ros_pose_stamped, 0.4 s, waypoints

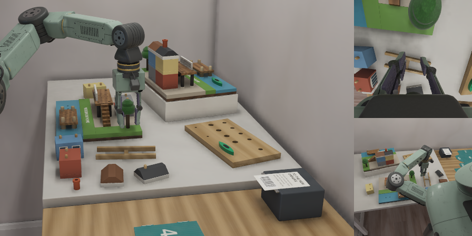R 626 46 89, -1 1 -100, 100 10 -1, 36. Base. Camera 438 -1396 645, 21 91 -36, 98 -22 2
pose: {position: {x: 0.6255, y: 0.0455, z: 0.0894}, orientation: {x: -0.671, y: -0.741, z: 0.000, w: 0.004}}
gripper: {position: 0.0362}
base: {forward: 0.0000, left: 0.0000, turn_left: 0.000}

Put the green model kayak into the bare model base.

pose: {position: {x: 0.7583, y: -0.0232, z: 0.0874}, orientation: {x: -0.646, y: -0.763, z: -0.001, w: -0.002}}
base: {forward: 0.0001, left: 0.0000, turn_left: 0.000}
